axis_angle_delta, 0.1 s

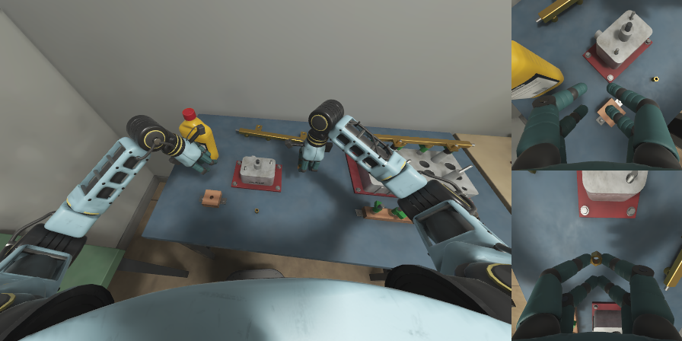R 475 -205 140, 0 0 -100, 99 -14 0, 10, tips 19 -13 130, 19 12 130, -19 7 130, -19 -4 131. L 490 144 176, 28 -38 -88, -81 -59 0, 26, tips 19 21 131, 19 -21 131, -19 -21 131, -19 21 131. Base. Head -3 56. Camera 125 -4 648, 56 -3 -83, -5 -100 0

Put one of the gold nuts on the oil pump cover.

right position: 2.6 3.3 0.0; rotation: 0.04 -0.04 1.00 12.5; gripper: 0.0; thumb: 0.0 0.9 -0.3; index: 0.0 -1.5 -0.7; middle: 0.0 -1.4 -0.8; ring: 0.0 1.5 -0.9
left position: 0.0 0.0 0.0; rotation: -0.91 0.12 -0.39 0.1; gripper: 2.6; thumb: 0.0 0.0 -0.1; index: 0.0 -0.1 0.0; middle: 0.0 0.0 0.0; ring: 0.0 0.0 0.0
